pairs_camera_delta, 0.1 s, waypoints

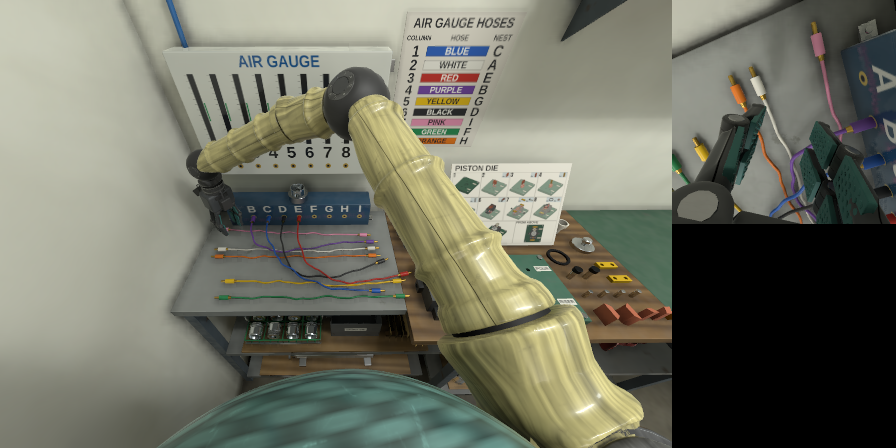R -370 0 840, 0 72 70, 61 -55 57, 48. Base. Camera 1564, 0 -72 -70

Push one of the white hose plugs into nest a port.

position x=-8 y=+9 z=-5 rotation rx=+0.0 ry=-6.8 rz=-6.6 grip=+3 | base forward=+0 left=+0 turn_left=+0.0
